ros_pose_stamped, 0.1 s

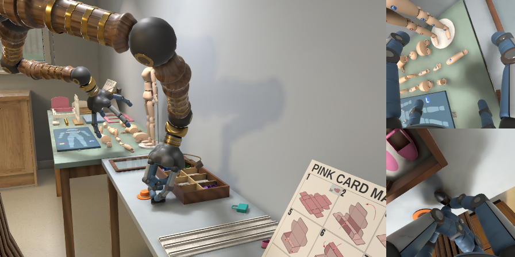R 509 -189 30, -33 -9 -94, -89 -31 35, 0, tips 0 35 114, 12 0 175, 0 -8 139, -12 0 175. L 448 467 180, 52 35 -78, 45 -89 -10, 195, tips 0 110 179, 110 0 179, 0 -110 179, -110 0 179. Base. Camera 279 -1301 500, 30 93 -21, 95 -31 0
right_pose: {position: {x: 0.5086, y: -0.1890, z: 0.0301}, orientation: {x: 0.801, y: -0.572, z: -0.112, w: 0.135}}
right_gripper: {position: 0.0000}
right_thumb: {thumb_x: 0.0000, thumb_y: 0.0345, thumb_z: 0.1144}
right_index: {index_x: 0.0116, index_y: 0.0000, index_z: 0.1746}
right_middle: {middle_x: -0.0004, middle_y: -0.0081, middle_z: 0.1390}
right_ring: {ring_x: -0.0118, ring_y: 0.0000, ring_z: 0.1747}
left_pose: {position: {x: 0.4475, y: 0.4670, z: 0.1797}, orientation: {x: -0.921, y: -0.204, z: -0.308, w: 0.122}}
left_gripper: {position: 0.1954}
left_thumb: {thumb_x: 0.0000, thumb_y: 0.1097, thumb_z: 0.1788}
left_index: {index_x: 0.1098, index_y: 0.0000, index_z: 0.1788}
left_middle: {middle_x: 0.0000, middle_y: -0.1098, middle_z: 0.1788}
left_ring: {ring_x: -0.1098, ring_y: 0.0000, ring_z: 0.1788}
base: {forward: 0.0000, left: 0.0000, turn_left: 0.000}

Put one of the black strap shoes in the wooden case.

right_pose: {position: {x: 0.5109, y: -0.1889, z: 0.0306}, orientation: {x: 0.802, y: -0.572, z: -0.111, w: 0.134}}
right_thumb: {thumb_x: 0.0000, thumb_y: 0.0337, thumb_z: 0.1212}
right_index: {index_x: -0.0034, index_y: 0.0000, index_z: 0.1647}
right_middle: {middle_x: -0.0001, middle_y: -0.0158, middle_z: 0.1278}
right_ring: {ring_x: 0.0032, ring_y: 0.0000, ring_z: 0.1648}
left_pose: {position: {x: 0.4475, y: 0.4670, z: 0.1800}, orientation: {x: -0.921, y: -0.204, z: -0.308, w: 0.123}}
base: {forward: 0.0000, left: -0.0001, turn_left: 0.000}
